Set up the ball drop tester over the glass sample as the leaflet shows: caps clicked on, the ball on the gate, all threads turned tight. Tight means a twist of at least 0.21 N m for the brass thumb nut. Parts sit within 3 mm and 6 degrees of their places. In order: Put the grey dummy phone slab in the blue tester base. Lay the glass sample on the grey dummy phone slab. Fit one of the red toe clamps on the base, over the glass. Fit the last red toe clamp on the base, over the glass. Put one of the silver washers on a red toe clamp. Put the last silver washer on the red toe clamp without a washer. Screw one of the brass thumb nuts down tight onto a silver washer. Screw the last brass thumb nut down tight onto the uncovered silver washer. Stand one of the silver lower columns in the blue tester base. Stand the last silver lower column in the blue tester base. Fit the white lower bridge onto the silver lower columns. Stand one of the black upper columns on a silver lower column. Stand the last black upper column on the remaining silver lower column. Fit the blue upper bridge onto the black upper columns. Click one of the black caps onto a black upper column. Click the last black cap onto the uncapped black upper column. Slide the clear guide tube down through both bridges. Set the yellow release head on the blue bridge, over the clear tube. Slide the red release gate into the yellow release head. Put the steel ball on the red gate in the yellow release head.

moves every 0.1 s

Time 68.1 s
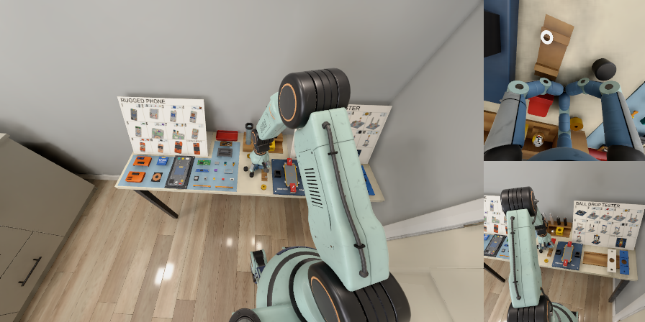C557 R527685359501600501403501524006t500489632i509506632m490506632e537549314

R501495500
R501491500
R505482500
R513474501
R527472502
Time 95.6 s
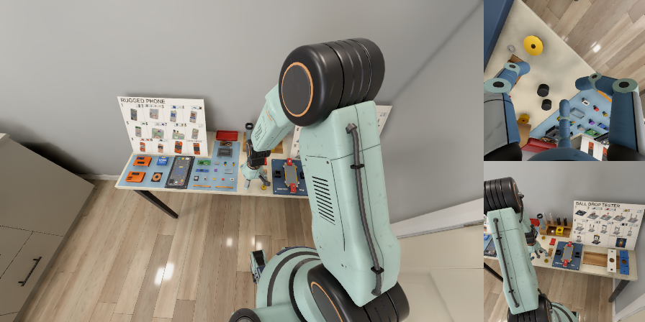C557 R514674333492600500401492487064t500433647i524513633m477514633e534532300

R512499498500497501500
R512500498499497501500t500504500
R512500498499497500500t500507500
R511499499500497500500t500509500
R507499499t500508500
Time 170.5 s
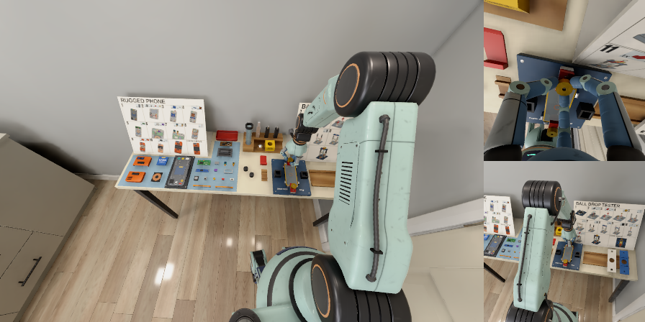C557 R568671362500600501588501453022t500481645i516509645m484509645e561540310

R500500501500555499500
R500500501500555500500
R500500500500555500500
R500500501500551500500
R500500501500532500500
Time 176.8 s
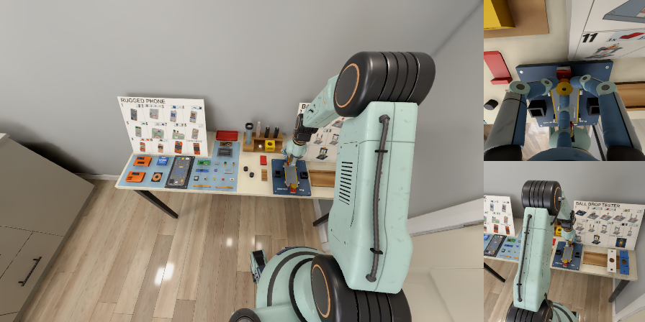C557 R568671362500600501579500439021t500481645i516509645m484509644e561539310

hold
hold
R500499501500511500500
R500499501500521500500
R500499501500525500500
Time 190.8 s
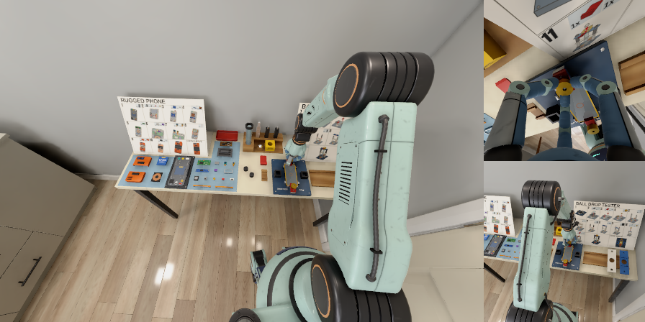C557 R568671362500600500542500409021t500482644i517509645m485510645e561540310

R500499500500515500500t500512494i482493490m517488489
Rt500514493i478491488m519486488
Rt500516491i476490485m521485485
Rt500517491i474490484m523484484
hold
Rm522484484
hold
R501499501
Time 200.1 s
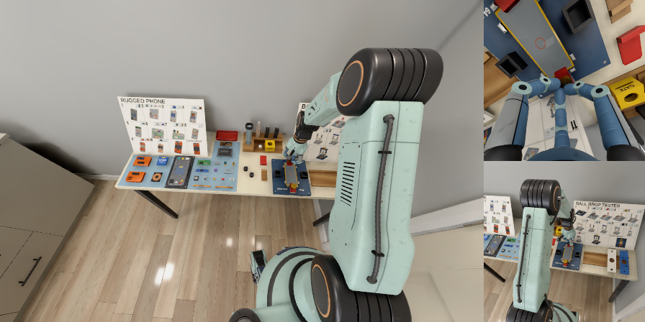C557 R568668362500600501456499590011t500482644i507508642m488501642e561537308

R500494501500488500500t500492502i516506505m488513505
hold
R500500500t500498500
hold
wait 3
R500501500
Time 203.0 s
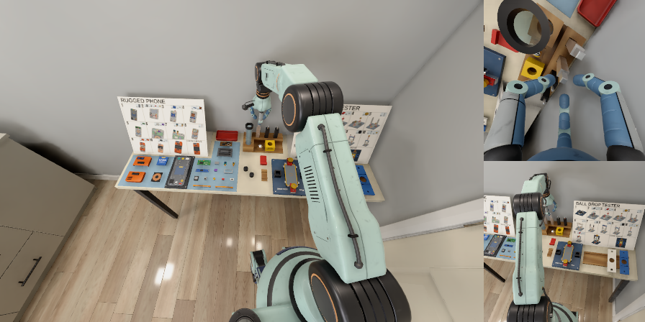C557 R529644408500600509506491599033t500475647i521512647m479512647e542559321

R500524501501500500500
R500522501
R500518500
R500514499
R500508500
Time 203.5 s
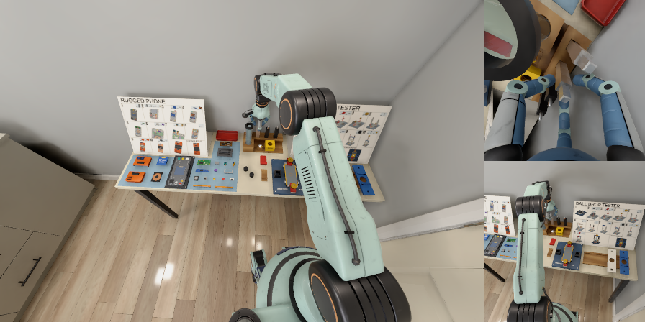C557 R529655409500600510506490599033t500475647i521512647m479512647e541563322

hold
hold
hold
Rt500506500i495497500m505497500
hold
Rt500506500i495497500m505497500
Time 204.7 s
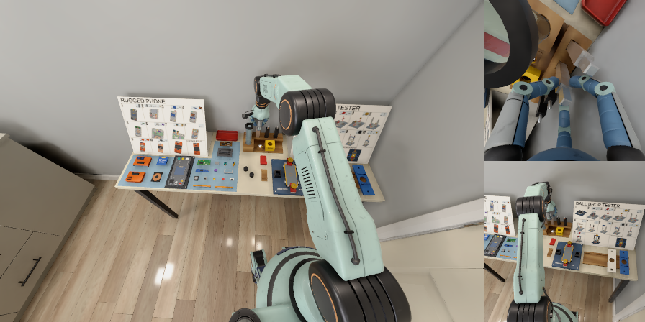C557 R529657409500600510506490599020t500482646i516509647m484509646e541564323

R500494500
R500488500
R500481500
R504476494
R511475485t500506498i492496497m508496497
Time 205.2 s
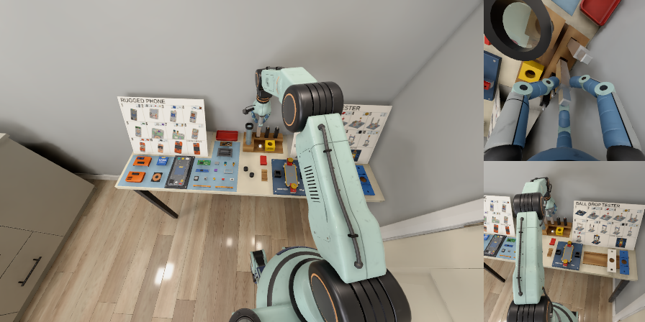C557 R530648407500600510506490599020t500482646i516509646m484509646e542558320

R521476472i491496496m509496496
R532479459i491495496m509495496
R539484451
R542490448t500506497
R543495448m509496496
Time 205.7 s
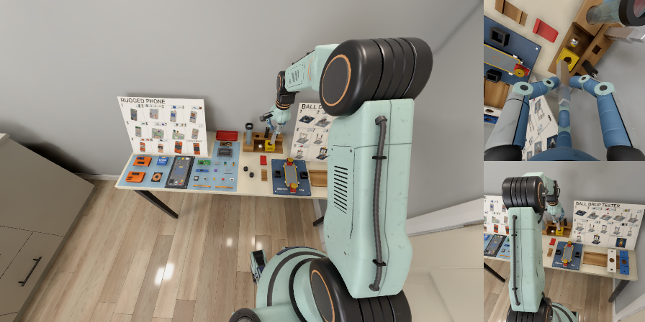C557 R549640383500599511506489599020t500483646i516509647m484509647e551533305

R544498448499501500500
R544501448
R545504449498500500500
R544508451
R543511452499500500500
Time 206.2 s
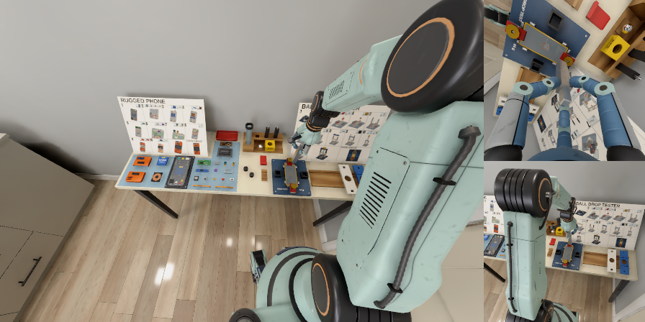C557 R573642354500600510507490599019t500483646i516509647m484509647e560520289

R537511459
R528511470
R517508483
R507504493
Rt500506498i490496496
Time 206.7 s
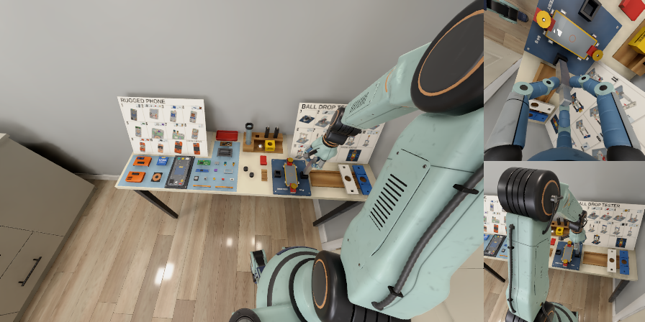C557 R583646343500600510507490599019t500483646i516509647m484509647e565517284

hold
hold
R500503500
R500507499
R500510499
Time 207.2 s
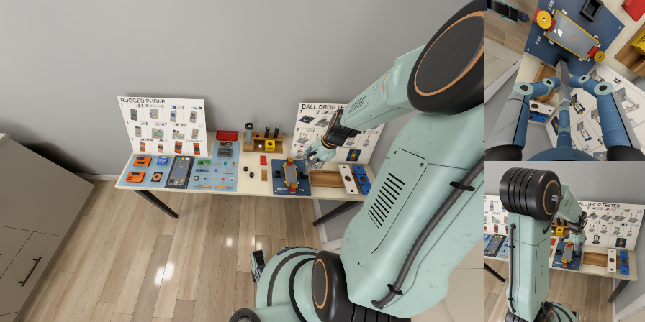C557 R583649342500600509507491599019t500483647i516509647m484509647e565518286

R500511500
R500513500
R500513500
R500508501
hold
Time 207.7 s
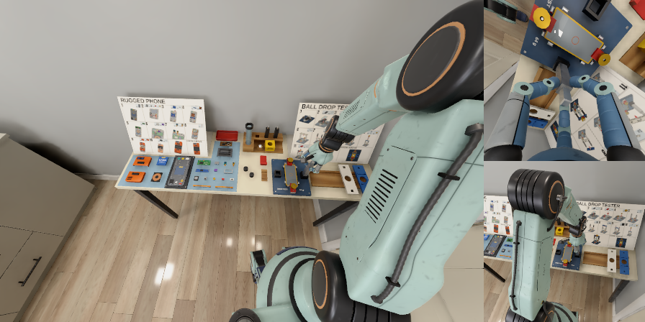C557 R583654343500600509507491599019t500483647i516509647m484509647e567521290

R500500500
hold
Rt500504498i492498497m507497497
Rt500501499i497499499m502499499
Rt500499500i501500500m499501500
Rt500497500i503501500m497501500
Rt500495500i504503500m496502500
Rt500493500i505504500m495503500
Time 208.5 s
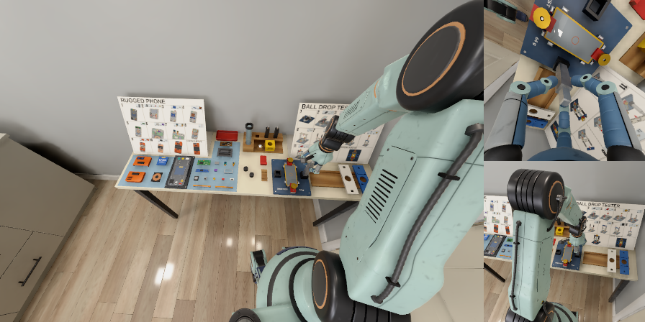C557 R583654343500600509507491599026t500479646i518510647m481510647e567521290

Rt500495500i504503500m497502500
Rt500498500i502501500
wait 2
R500499500
R500495500
R500491500
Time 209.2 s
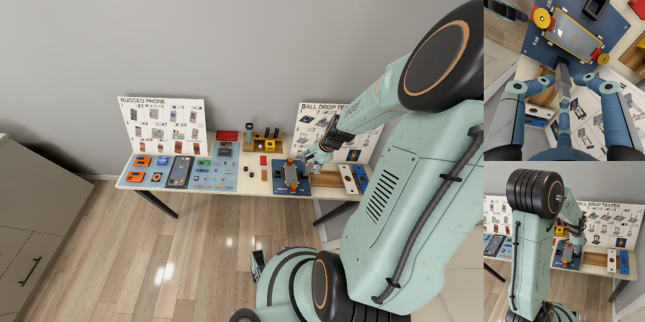C557 R583653343500600509507491599034t500475647i522513647m478512647e566521289

R500486500
R500483500
R500482500
R499482501499501500500
R494477506500502500500
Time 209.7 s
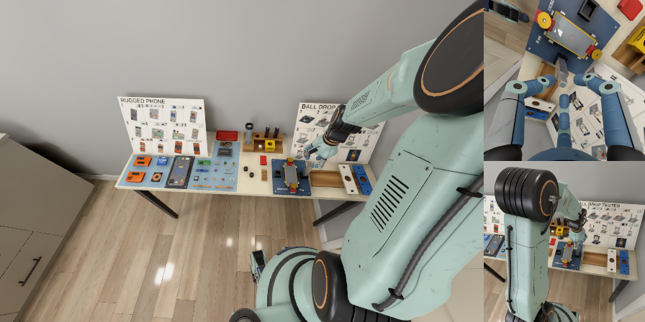C557 R583643343500600509508491599034t500475647i522513647m478512647e565517283

R486473514501504500500
R474472526501506500500
R464475536501507499500
R460481541501508499500
R457485542501508500500
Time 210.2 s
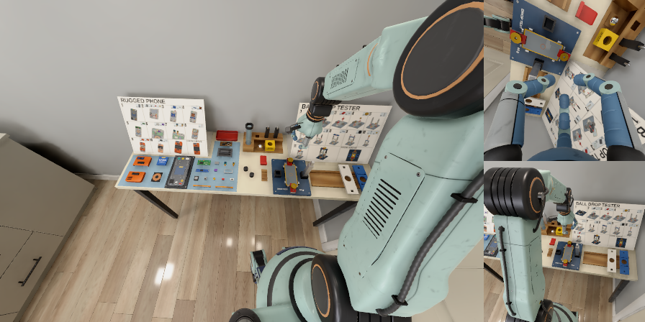C557 R566630360503599511520489597034t500475647i522513647m478512647e558516283

R456489542502508501500
R456491542503508500500
R456494543502508500500
R455497543502508500500
R455501542503508500500
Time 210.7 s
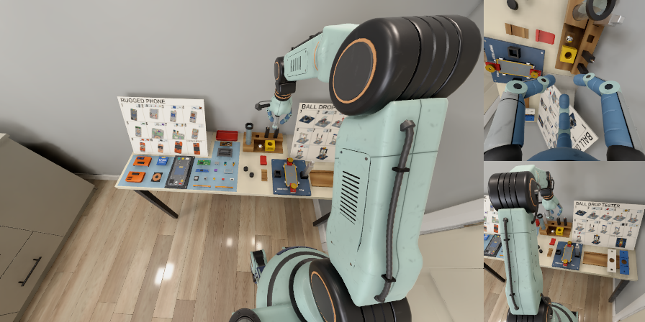C557 R542626384505599513535486593034t500475647i522513647m478512647e549526296

R454503542503508501500
R455508541503508501500
R456515540503507500500
R462525535503507500500
R469533528503506501500
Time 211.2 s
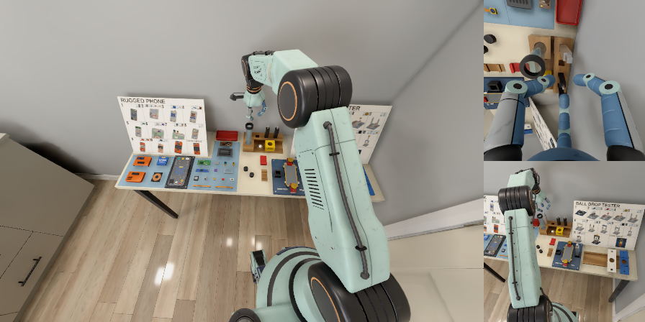C557 R519634405507598516549483586034t500475647i522513647m478512647e537547313

R481533517502504501500
R492527508502503500500
R499516503
hold
hold
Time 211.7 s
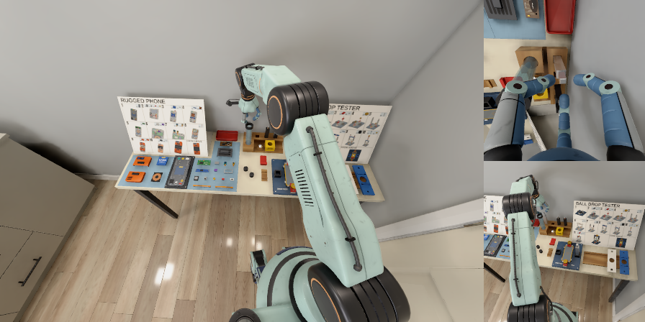C557 R515644409508598517552481584034t500475647i522513647m478512647e533557318

hold
R500510501500500501500
R500520501
R500524501
R500522500
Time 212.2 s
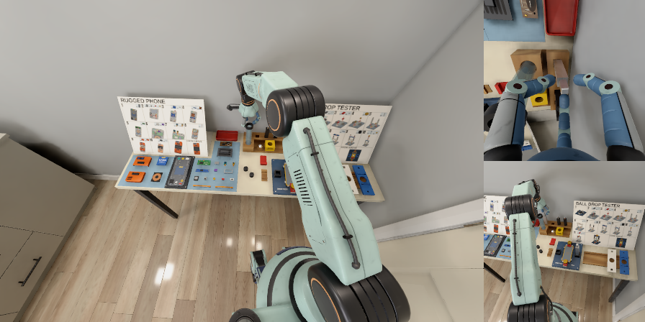C557 R515652409507598517552482584034t500475647i522513647m478512647e533560319

R500519500
R500514500
R500508500
hold
hold
R500500500t500505500i495497500m505497500
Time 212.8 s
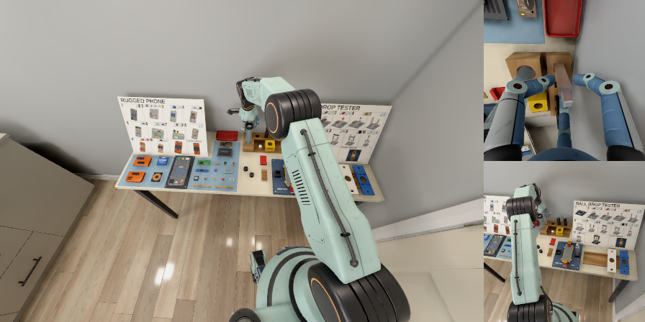C557 R515657409507598518552482584034t500475647i522513647m478512647e533563321

hold
Rt500505500i495497500m505497500
Rt500505500i495497500m505497500
Rt500505500i495497500m505497500
Rt500501499i497498498m503499498
Rt500504498i493496496m506496496
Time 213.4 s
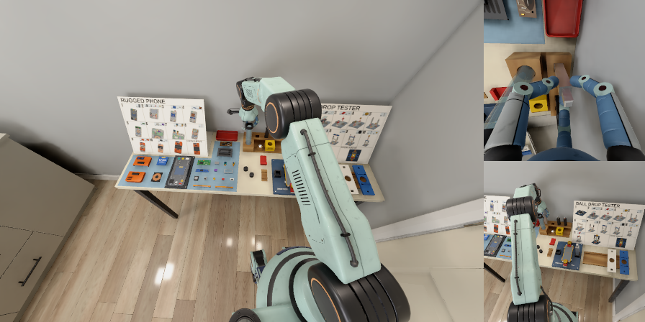C557 R515657409507598518552482584021t500481647i517510648m484509648e533563321

Rt500507496i490494494m509495494
R500499500i491495495m508495496
R500496500m508496497
R500491500
R500484500i492495496
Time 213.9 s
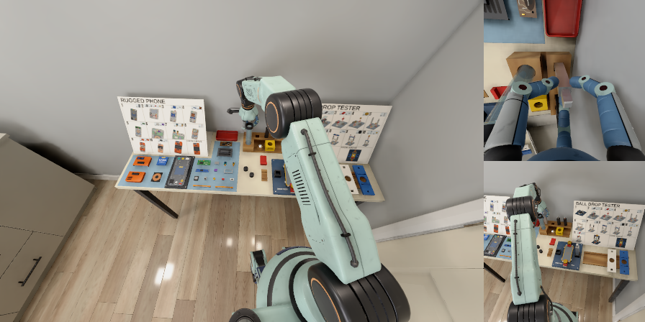C557 R515655409507598517552482584020t500481646i516509646m485508647e533562320

R500478500
R501470499
R503463497
R509460491
R515461483
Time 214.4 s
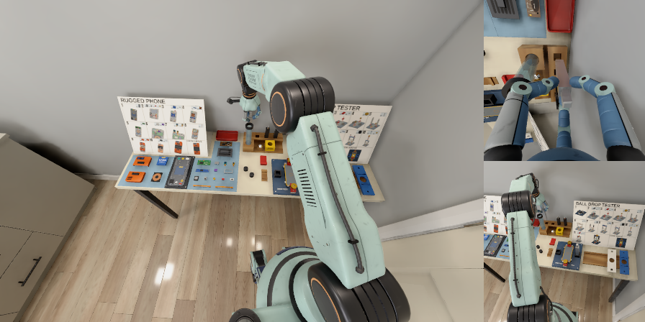C557 R517638407507598518552481584020t500482646i516509646m485508647e535552316

R523470471
R529484461
R531496453
R531505449
R529511447
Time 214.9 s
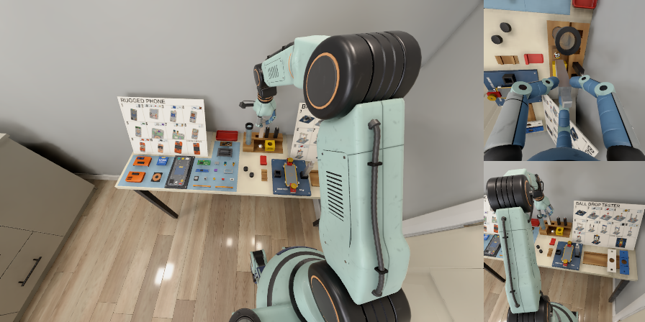C557 R530631388506598518552481583020t500482646i516509646m485508647e543529299

R527514448
R525516448i493494496m509497496
R525517447
R523518448499501500500
R520518451
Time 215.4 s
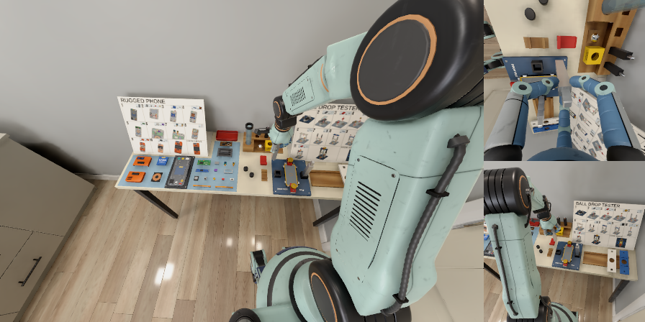C557 R544639359506598518552481583020t500482646i516509647m486509646e549517285

R514516463
R509513476
R505508488
hold
hold
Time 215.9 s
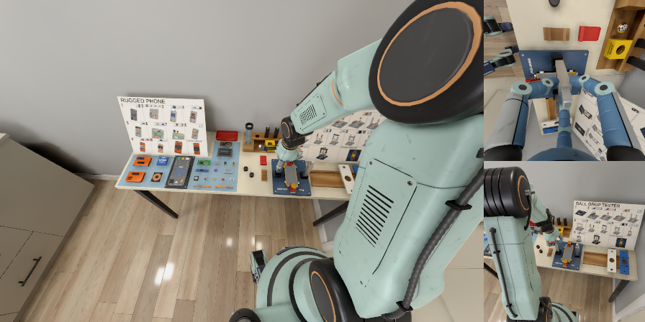C557 R550646344506598518552482583020t500482646i517509647m486509646e551515282

R499500500499500500500
hold
hold
R500503500499500500500i491495496m507496496
R500507500497501500500
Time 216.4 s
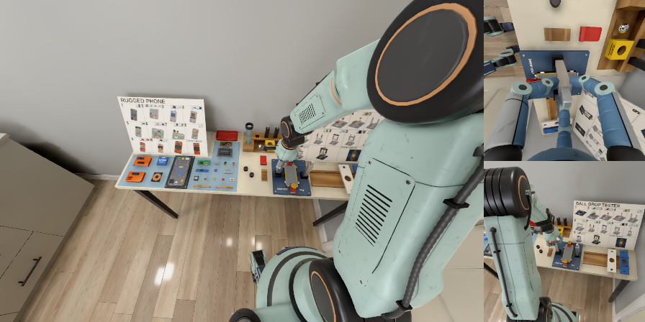C557 R550647344506598516552483583020t500482646i516509647m486509646e551516283

R500510500
R500511501
R500513500
R500513500
R500508500
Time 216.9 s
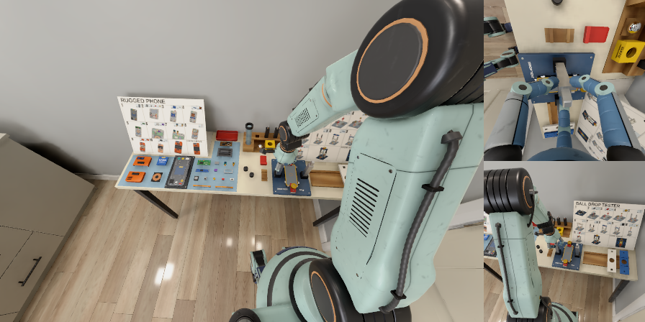C557 R550653344507599514553485583020t500482646i516509647m486508646e550519288

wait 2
Rt500504498i493496497m505497497
R500500500t500502499i498499499m502499499
Rt500499500i501501500m499501500
Rt500497500i503502500m498502500
Rt500495500i504502500m496503500
Rt500483500i514508500m485509500
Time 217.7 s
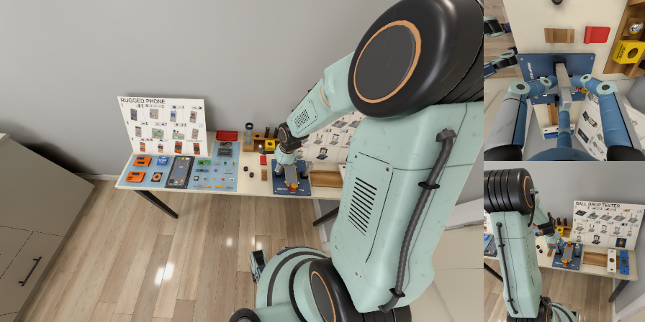C557 R550654344507599514553484583026t500478646i519511647m483510646e550520289

Rt500473500i523513500m476514500
Rm479512500
hold
Rt500497500
hold
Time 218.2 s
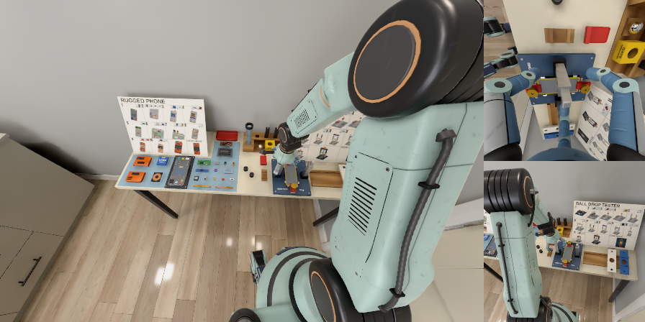C557 R550654344507599514553484583080t500452646i542524647m459524646e550520289

Ri501501500
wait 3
R500495500
R500490500
R500486500
R500484500
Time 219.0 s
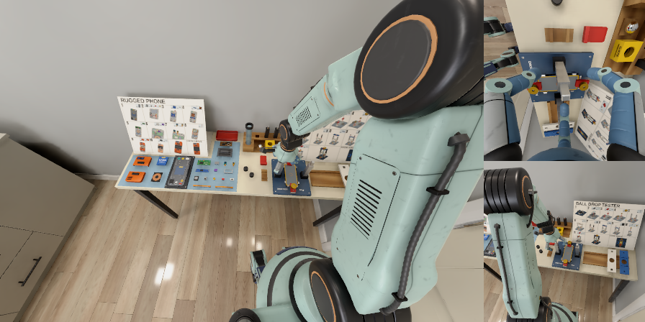C557 R550651344507599514553484583080t500452646i542524647m459524646e550518286

R500482500
R502482499500498500500
R511484496499491499500
R522487492497482498500
R538491489496472497500
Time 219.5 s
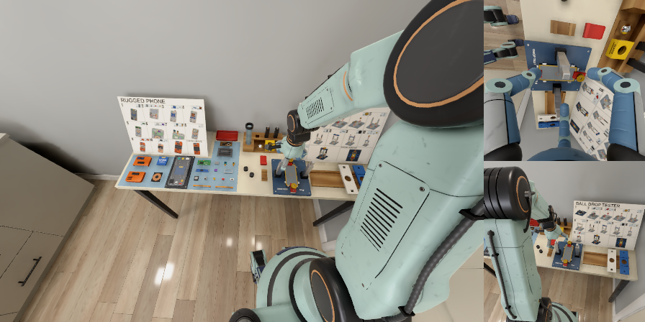C557 R555642342506599514541485590080t500452646i542524647m459524646e553513278

R552495487496466497500
R559502487495462497500
R561507488495460497500
R561513490496460497500
R561517492496459497500
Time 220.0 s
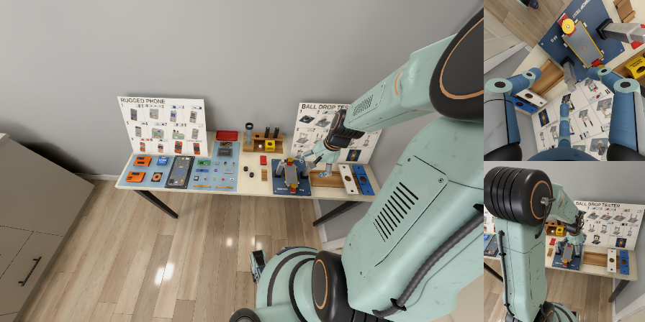C557 R586643335503600509471492595080t500452646i542524647m459524646e564514279

R560521494496459497500
R560524496496460498500
R558528497497461498500
R556530499497461498500
R553532501497463499500
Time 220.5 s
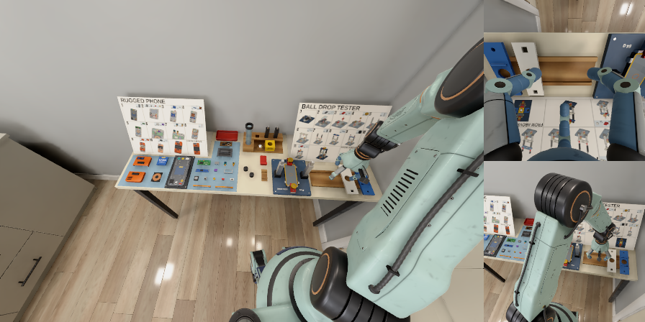C557 R617657333501600504413499549080t500452646i542524647m459524646e584525290

R548532502498467499500
R537527502499473499500
R525521502499480499500
R512511502500489499500
R503504501500496499500
